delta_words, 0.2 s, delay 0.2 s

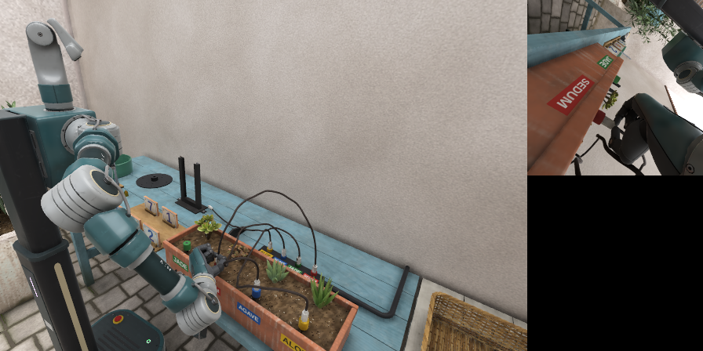R -96 525 614, 51 8 85, -86 0 52, 0, tips 16 38 106, 19 54 109, 7 45 63, -10 43 56, -22 42 51. Base. Camera 690, 2 40 92, 100 -6 0

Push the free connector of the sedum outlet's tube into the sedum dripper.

R right 1 near 2 tipnear 1 open 7t501489500i499512499m499499510r501498508l501498505 B500500501
